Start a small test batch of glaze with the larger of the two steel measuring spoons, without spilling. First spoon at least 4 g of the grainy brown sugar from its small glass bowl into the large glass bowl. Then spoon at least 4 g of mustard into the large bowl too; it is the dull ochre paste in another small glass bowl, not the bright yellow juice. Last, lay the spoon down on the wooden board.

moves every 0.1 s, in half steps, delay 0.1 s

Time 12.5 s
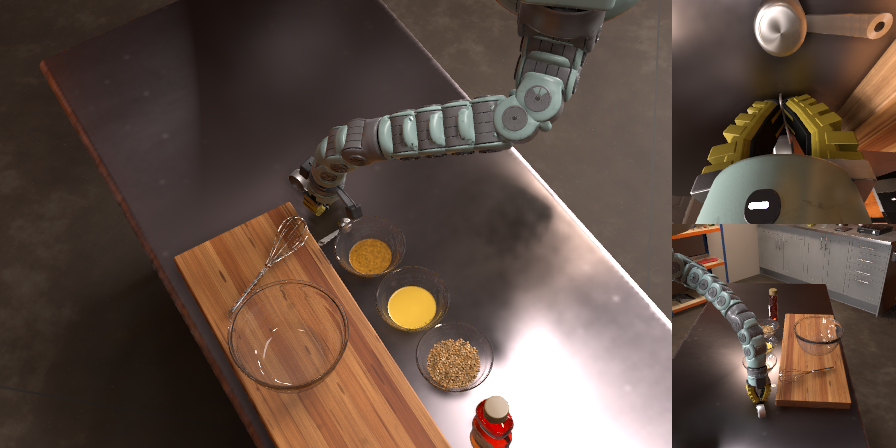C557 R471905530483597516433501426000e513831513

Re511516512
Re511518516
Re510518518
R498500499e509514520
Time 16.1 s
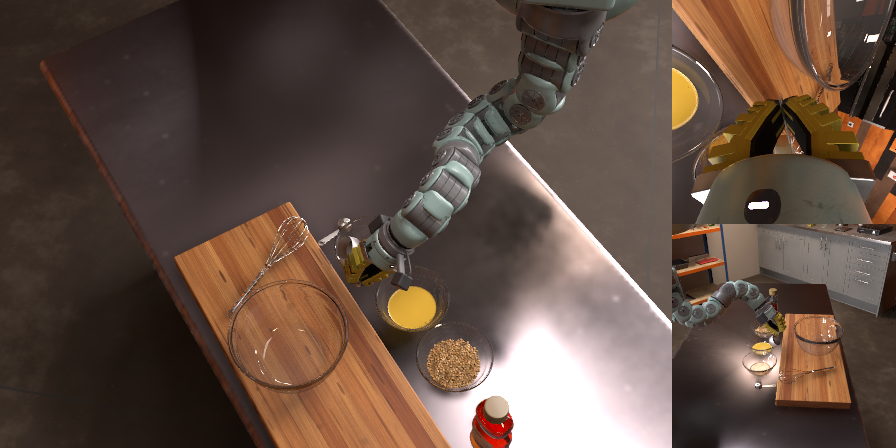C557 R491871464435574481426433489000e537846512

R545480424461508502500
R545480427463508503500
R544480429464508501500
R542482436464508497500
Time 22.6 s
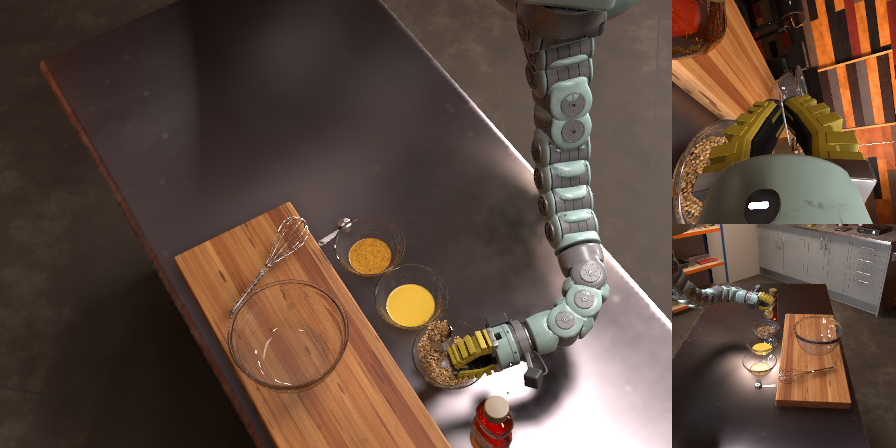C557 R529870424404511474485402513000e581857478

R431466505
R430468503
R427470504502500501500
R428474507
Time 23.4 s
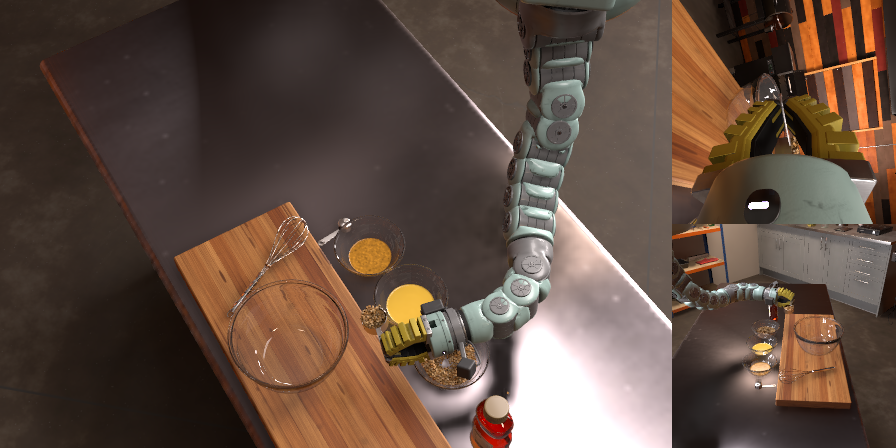C557 R500859425403507475490401510000e562854479

R421500505502500501500
R421500505
R422500504
R421498505500498500500
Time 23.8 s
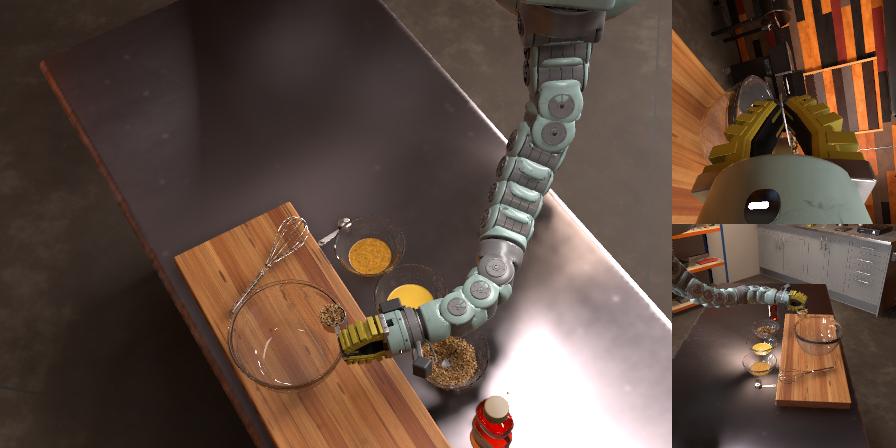C557 R483858426403506475491401509000e552850476

R428502507
R436504505
R454504502501500498500
R472502499
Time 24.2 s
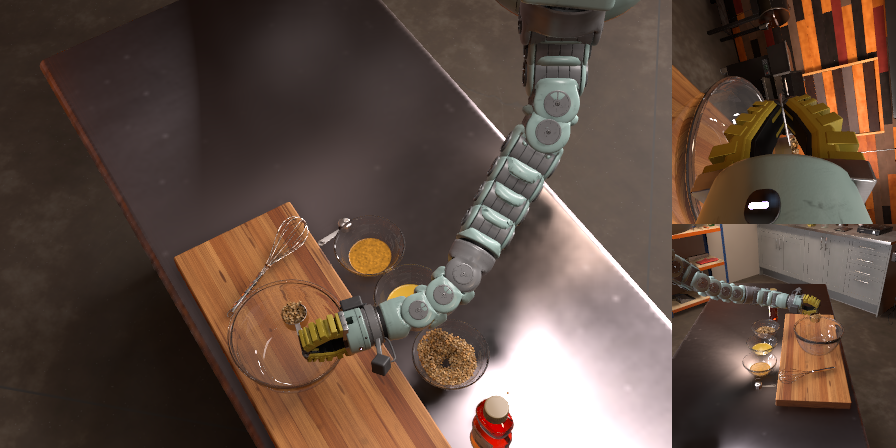C557 R467858428403506475492401509000e543844472

R489500498
hold
hold
hold
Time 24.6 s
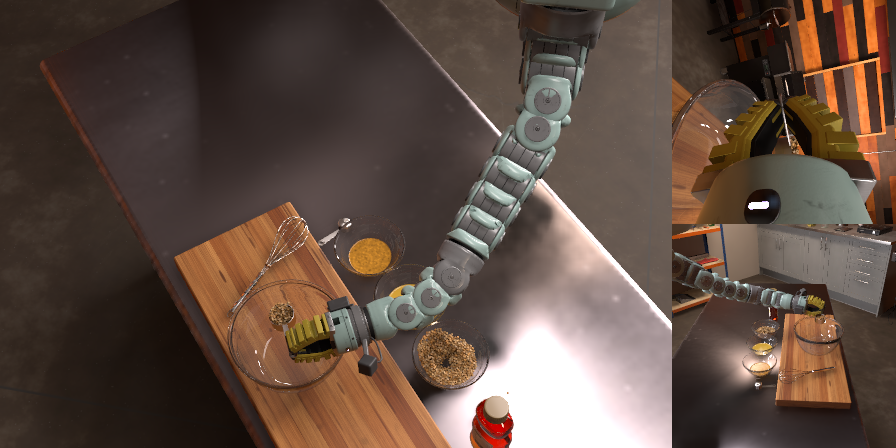C557 R463858428403506475491401509000e540842471

hold
R500500500
hold
R500498500497500498500
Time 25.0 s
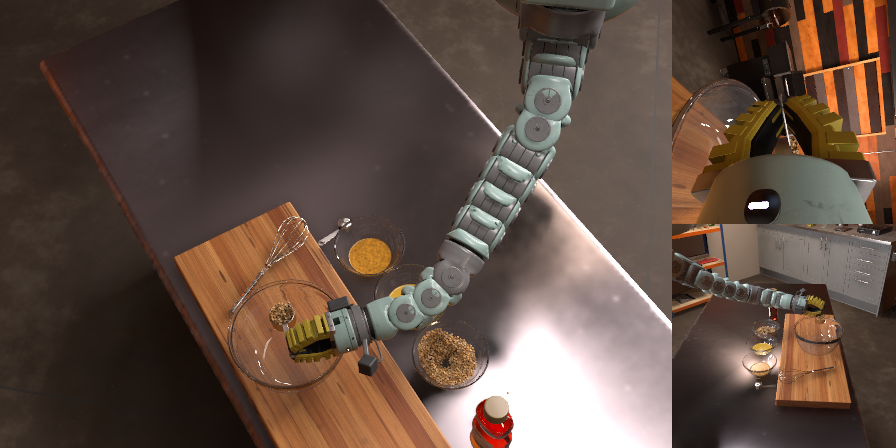C557 R463858428403506475491401509000e540842471

R497498501493502496500
R497494501485506493500
R494492501477508491500
R494490501471508487500
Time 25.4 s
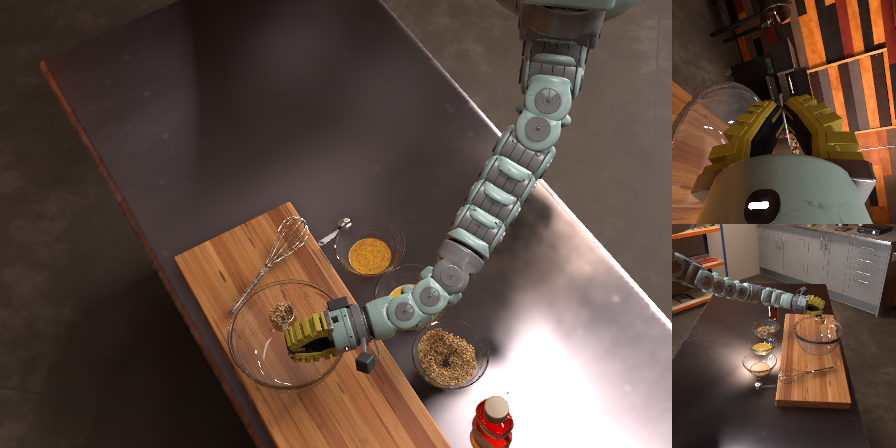C557 R463857428403508477488402517000e540841470

R491490504467510484500
R492490502467512484500
R490490505466512486500
R491490506466510486500
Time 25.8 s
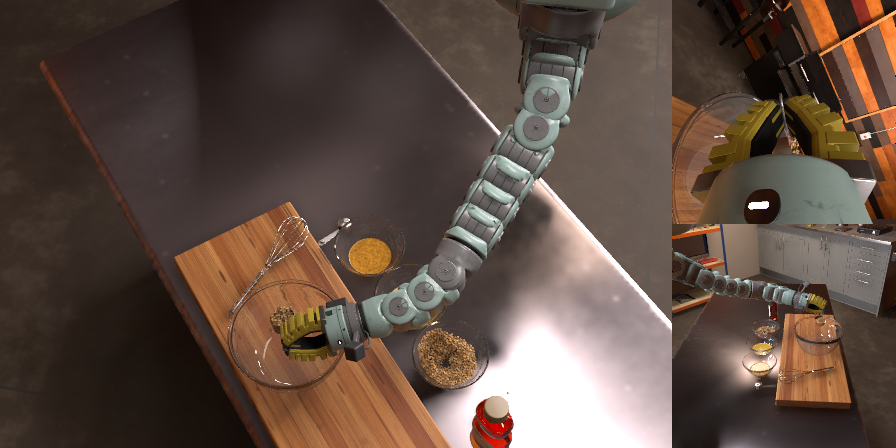C557 R461855429403514482480411541000e539839469

R490492508467510484500
R489494510467510484500
R490492513466510486500
R490494513466512486500
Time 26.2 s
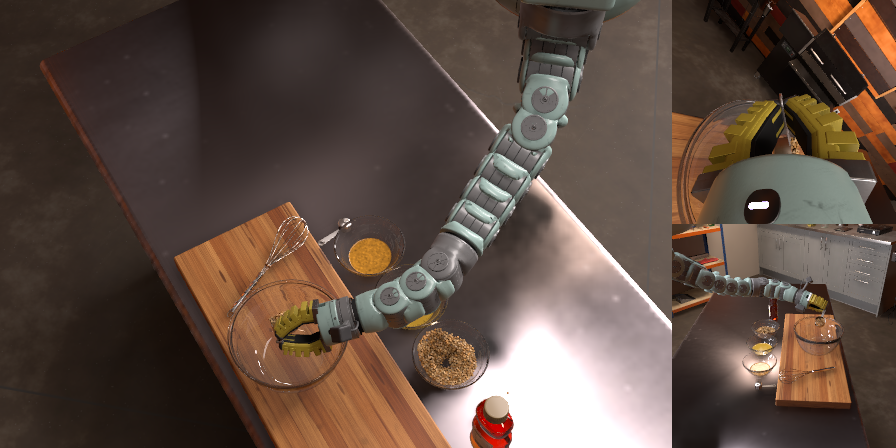C557 R459854431403521485474427563000e537837469

R490498513467512484500
R489498514466512483500
R489500517466510483500
R488502519467510484500
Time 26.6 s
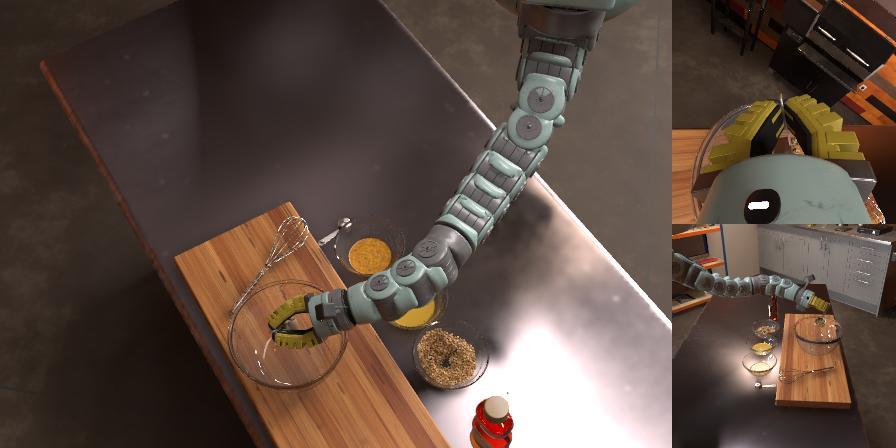C557 R457853434405528487473448581000e535836471

R488502519466510486500
R489500517466512486500
R490504520467512484500
R490504520467510484500
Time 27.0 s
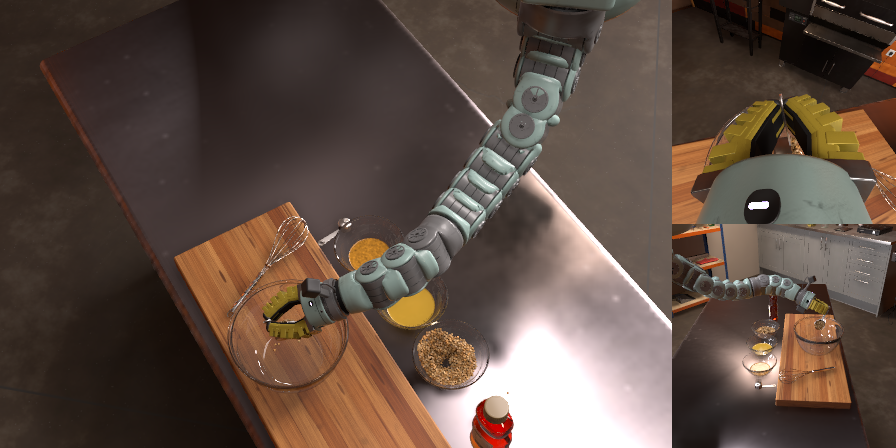C557 R455854438407535486476473593000e532837475

R490506520466510486500
R492508521465512488500
R494504522466514491500
R495500523465514495500
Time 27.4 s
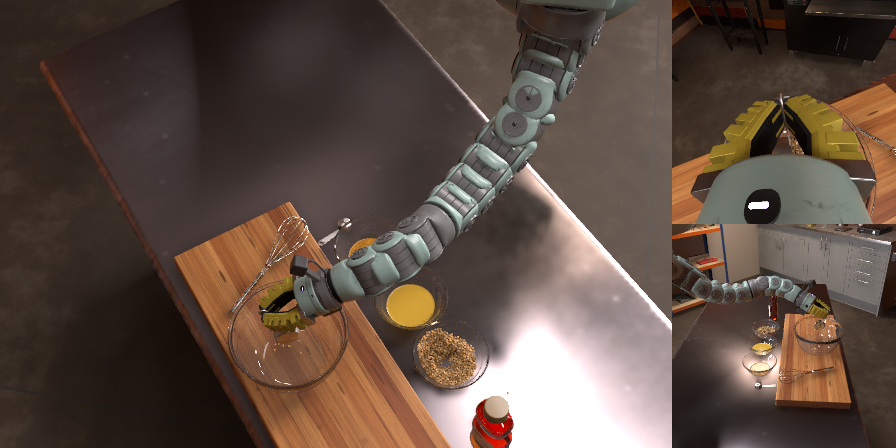C557 R453855442410540484483500598000e529838479

R499500521464514497500
R501500522463516498500
R502498520465516499500
R501502522465516499500
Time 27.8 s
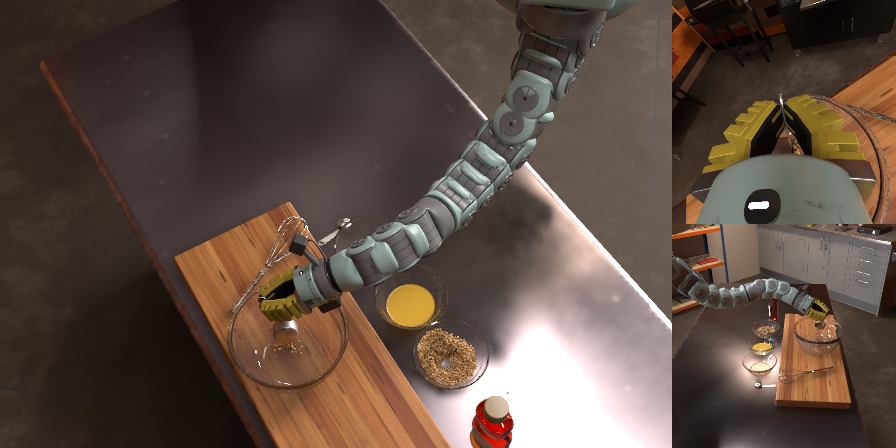C557 R453855447409538484494526596000e530841483

R501502522465516499500
R502502520465516499500
R503504518465514499500
R505508519465514499500
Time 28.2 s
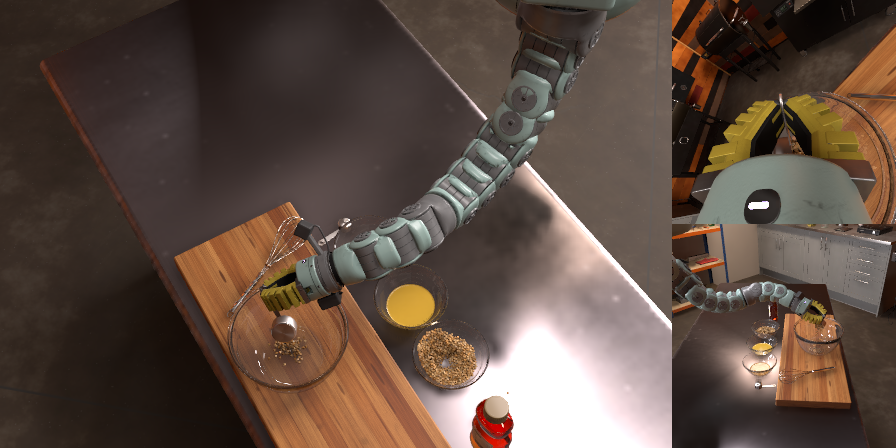C557 R453855451407534485506553585000e531845488

R505510519466516498500
R506510518464516497500
R505510515463516498500
R505512515465516499500
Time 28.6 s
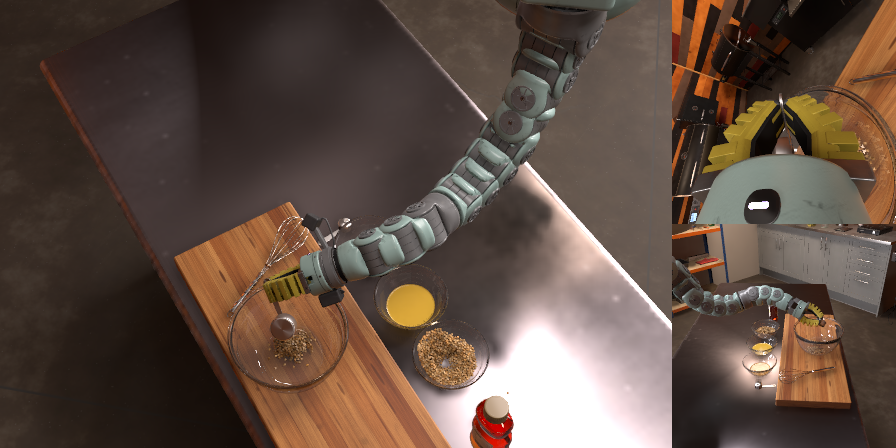C557 R454857455406533486515571569000e533848490

R505512515465516499500
R506512513468514499500
R506510509472512499500
R504506505479510499500
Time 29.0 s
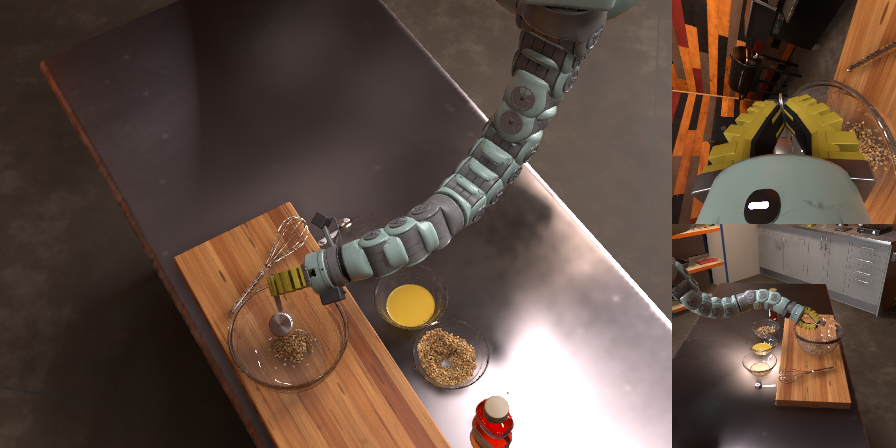C557 R455860458405530489521585548000e535850491

R503502502488506500500
R502502501496502500500
hold
hold
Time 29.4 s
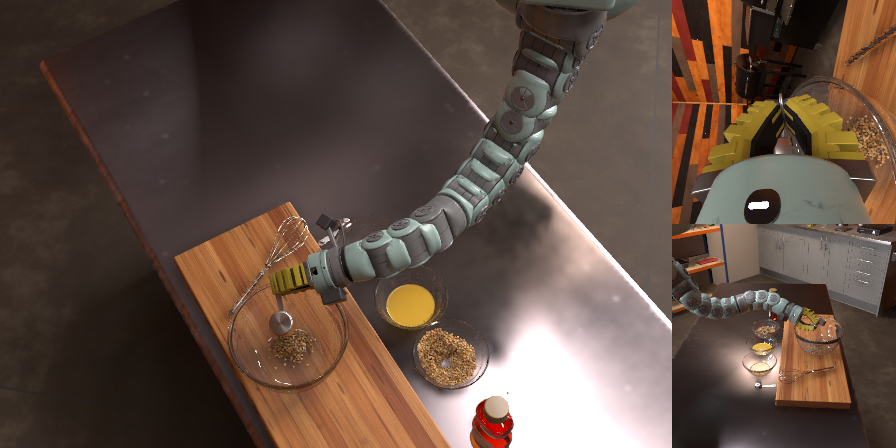C557 R456861458405530490523588541000e536851491

hold
R502492504504498500500
R506486509510498499500
R511474516519496500500
R515466521529492502500
